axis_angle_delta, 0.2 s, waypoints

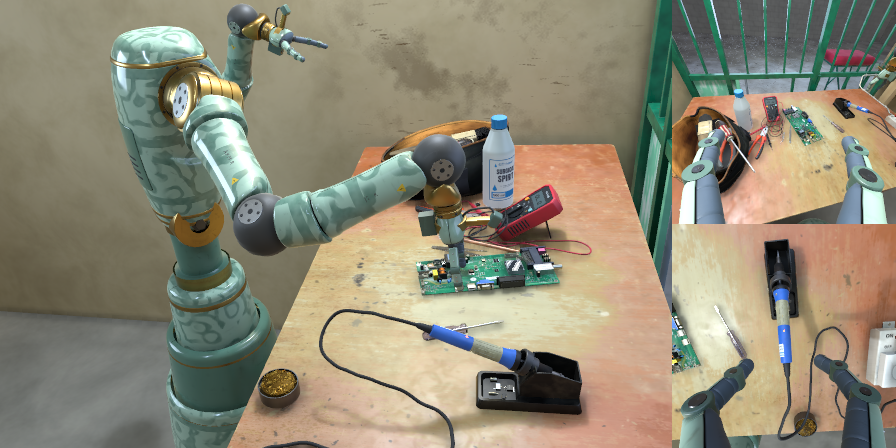R 210 -581 218, 9 -12 -99, -70 -71 2, 45, tips 0 -28 96, 0 28 97. L 338 12 396, 48 -80 -37, -85 -52 2, 83, tips 0 50 96, 0 -49 97. Camera -266 -1132 734, 40 76 -50, 85 -52 -11

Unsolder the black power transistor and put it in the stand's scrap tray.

done
